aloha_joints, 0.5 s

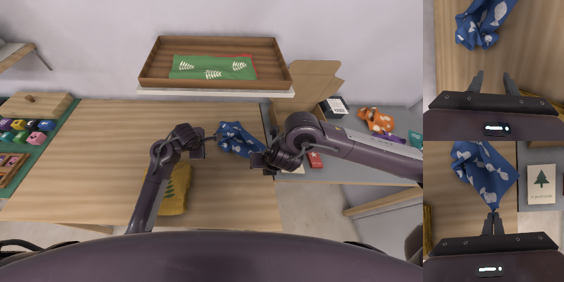R joints 62 56 -77 130 -84 -38 158, 402 -180 944, 36 0 -93, 0 -100 0, 2. L joints 3 -3 -16 109 -37 -85 -38, 493 31 916, 40 -21 -89, -92 -3 -40, 45. Torso joints 789. Base. Head 0 55. Camera 127 -1 1489, 57 0 -82, 0 -100 0
[0.046, -0.050, -0.276, 1.897, -0.644, -1.476, -0.655, 0.40, 1.083, 0.973, -1.340, 2.262, -1.463, -0.670, 2.761, 0.02, 0.789, 0.000, 0.000, 0.000, 0.000, 0.960]

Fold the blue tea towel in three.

[0.046, -0.052, -0.275, 1.898, -0.645, -1.478, -0.656, 0.40, 1.370, 0.994, -1.567, 2.410, -1.478, -0.573, 2.956, 0.00, 0.788, 0.000, 0.000, 0.000, 0.000, 0.959]
